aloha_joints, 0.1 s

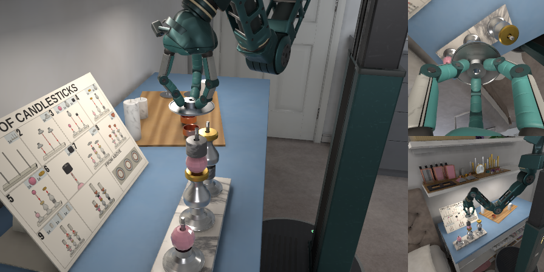R joints -70 38 104 -25 -107 -156, 286 438 1054, 0 0 -100, -85 -52 0, 26, tips 0 -21 152, 19 11 152, -19 11 152. Torso joints 716. Base. Camera 112 1040 1285, 21 -87 -45, -97 -24 1
[-1.223, 0.655, 1.815, -0.435, -1.860, -2.726, 0.18, 0.000, -0.021, 0.152, 0.019, 0.011, 0.152, -0.019, 0.011, 0.152, 0.716, 0.000, 0.000, 0.000]

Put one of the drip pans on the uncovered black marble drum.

[-1.271, 0.669, 1.726, -0.419, -1.786, -2.690, 0.08, 0.000, -0.008, 0.146, 0.003, 0.002, 0.144, -0.003, 0.002, 0.144, 0.716, 0.000, 0.000, 0.000]
